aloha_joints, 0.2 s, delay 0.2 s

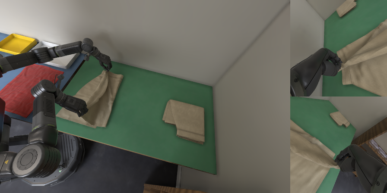R joints 109 22 -94 113 -112 104 -64, 467 -60 163, -1 0 -100, 88 -47 -1, 0, tips 15 54 118, 22 54 125, 3 57 125, -12 50 122, -27 52 110. L joints 74 35 -46 61 66 -69 -13, 682 282 84, -1 0 -100, -89 45 1, 0, tips 16 -51 119, 22 -59 126, 4 -56 125, -12 -50 122, -27 -52 109. Torso joints 216. Base. Camera 598 -492 885, 29 46 -84, 92 -38 11
[1.283, 0.608, -0.806, 1.063, 1.149, -1.206, -0.228, 0.00, 0.016, -0.051, 0.119, 0.022, -0.059, 0.126, 0.004, -0.056, 0.125, -0.012, -0.050, 0.122, -0.027, -0.052, 0.109, 1.901, 0.386, -1.636, 1.978, -1.955, 1.807, -1.120, 0.00, 0.015, 0.054, 0.118, 0.022, 0.054, 0.125, 0.003, 0.057, 0.125, -0.012, 0.050, 0.122, -0.027, 0.052, 0.110, 0.216, 0.000, 0.000, 0.000]

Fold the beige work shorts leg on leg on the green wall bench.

[1.319, 0.549, -0.814, 0.973, 1.135, -1.193, -0.253, 0.00, 0.021, -0.078, 0.101, 0.019, -0.032, 0.113, 0.005, -0.043, 0.119, -0.012, -0.050, 0.122, -0.027, -0.052, 0.109, 1.902, 0.387, -1.635, 1.980, -1.954, 1.808, -1.118, 0.00, 0.020, 0.077, 0.103, 0.019, 0.032, 0.114, 0.005, 0.045, 0.120, -0.012, 0.050, 0.122, -0.027, 0.052, 0.110, 0.216, -0.013, 0.009, 0.000]
